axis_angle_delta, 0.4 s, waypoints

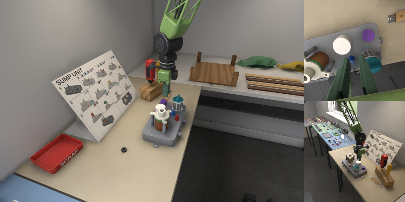R 811 -95 125, 1 0 -100, 37 -93 0, 19. Camera 387 480 546, 56 -63 -53, -75 -66 -2

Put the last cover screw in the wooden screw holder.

position: -9.1 13.1 1.7; rotation: 0.64 0.76 0.14 0.3
